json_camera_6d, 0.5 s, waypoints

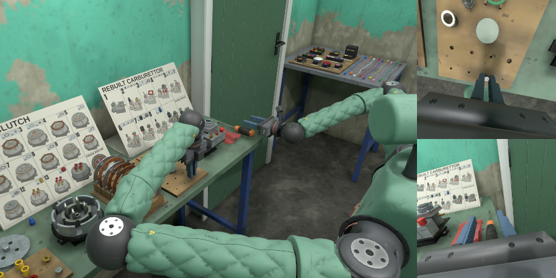R 182 -82 1514, -78 -28 56, 63 -39 67, 46. L -61 124 1246, -2 86 52, 62 -40 68, 10. Base. Camera 1626, 2 -86 -52
{"right": {"position": [0.182, -0.082, 1.514], "rotation": [-0.031, -0.875, -0.483, 0.626, -0.394, 0.673], "gripper": 0.046}, "left": {"position": [-0.061, 0.124, 1.246], "rotation": [-0.787, -0.330, 0.521, 0.616, -0.398, 0.679], "gripper": 0.010}, "base": [0.000, 0.000, 0.000]}

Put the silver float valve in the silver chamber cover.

{"right": {"position": [0.181, -0.092, 1.516], "rotation": [-0.216, -0.919, -0.330, 0.626, -0.390, 0.675], "gripper": 0.046}, "left": {"position": [-0.057, 0.090, 1.242], "rotation": [-0.796, -0.325, 0.510, 0.604, -0.405, 0.686], "gripper": 0.000}, "base": [0.000, 0.000, 0.000]}
